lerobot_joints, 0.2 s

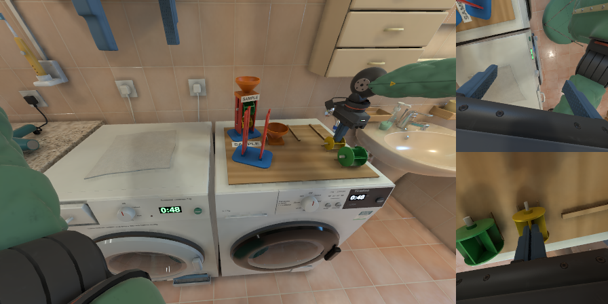R joints 123 40 -123 103 -69 73 -61, 781 -194 913, 3 2 -100, 91 42 4, 1. L joints 140 59 -80 130 -34 109 -6, 345 232 1241, 0 0 -100, -100 -1 0, 110. Torso joints 471. Head 21 37. Camera 140 32 1243, 74 28 -61, 36 -93 0
{"right_j1.pos": 122.9, "right_j2.pos": 39.9, "right_j3.pos": -123.0, "right_j4.pos": 103.1, "right_j5.pos": -69.0, "right_j6.pos": 73.1, "right_j7.pos": -61.2, "right_grip.pos": 1, "left_j1.pos": 139.5, "left_j2.pos": 59.2, "left_j3.pos": -79.7, "left_j4.pos": 130.4, "left_j5.pos": -34.1, "left_j6.pos": 109.0, "left_j7.pos": -5.5, "left_grip.pos": 100, "t1.pos": 471.3, "pan.pos": 20.9, "tilt.pos": 37.4}

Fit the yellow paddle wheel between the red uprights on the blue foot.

{"right_j1.pos": 123.0, "right_j2.pos": 39.9, "right_j3.pos": -122.9, "right_j4.pos": 103.1, "right_j5.pos": -68.9, "right_j6.pos": 73.3, "right_j7.pos": -61.2, "right_grip.pos": 0, "left_j1.pos": 139.5, "left_j2.pos": 59.2, "left_j3.pos": -79.7, "left_j4.pos": 130.4, "left_j5.pos": -34.1, "left_j6.pos": 109.0, "left_j7.pos": -5.5, "left_grip.pos": 100, "t1.pos": 471.3, "pan.pos": 20.9, "tilt.pos": 37.4}
